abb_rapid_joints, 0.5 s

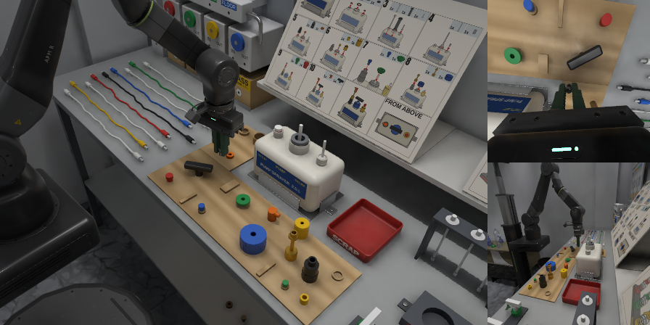R joints 11 44 92 0 44 -18, 516 -159 857, 0 0 -100, -12 99 0, 12. Torso joints 451. Base. Camera -49 -762 1510, 56 52 -65, 69 -73 1
MoveAbsJ [11.5,44.1,92.0,0.1,43.6,-18.3], vmax, fine, tool0;
g_MoveTo 11.8;
Set_torso [450.9];
Set_base [0.0,0.0,0.0];

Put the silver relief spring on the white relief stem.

MoveAbsJ [22.2,42.2,80.8,-0.1,57.0,-31.1], vmax, fine, tool0;
g_MoveTo 8.2;
